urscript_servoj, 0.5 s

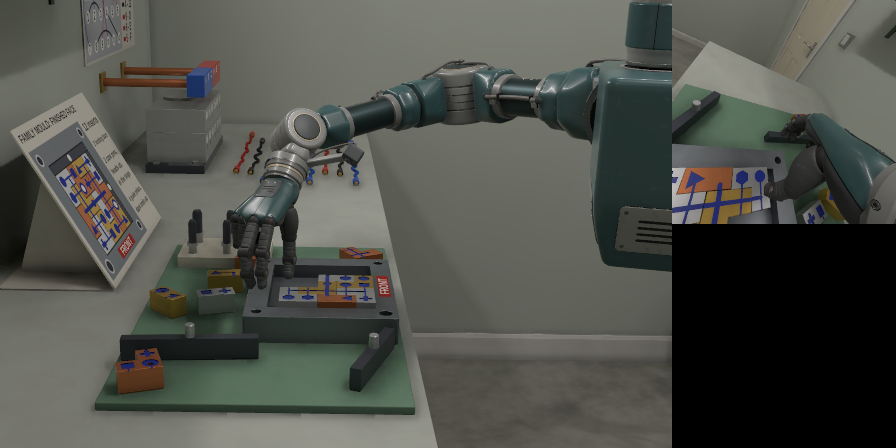R joints 85 45 -95 94 121 -46 -44, 531 -27 952, -7 19 -98, 21 96 18, 76, tips 15 1 124, 24 92 126, 7 93 125, -10 40 66, -22 39 59. Torso joints 697. Base. Camera 162 1100 1382, 23 -93 -29, -97 -25 2
servoj([1.4807, 0.7888, -1.6573, 1.6432, 2.1199, -0.8031, -0.7696])
rq_move(53)
set_thumb([0.015, 0.001, 0.124])
set_index([0.024, 0.092, 0.126])
set_middle([0.007, 0.093, 0.125])
set_ring([-0.010, 0.040, 0.066])
set_little([-0.022, 0.039, 0.059])
set_torso([0.697])
set_base([0.000, 0.000, 0.0000])

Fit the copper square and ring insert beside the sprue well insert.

servoj([1.7277, 0.4089, -1.9682, 1.5288, 1.7011, -0.5378, 0.1637])
set_little([-0.021, 0.039, 0.059])
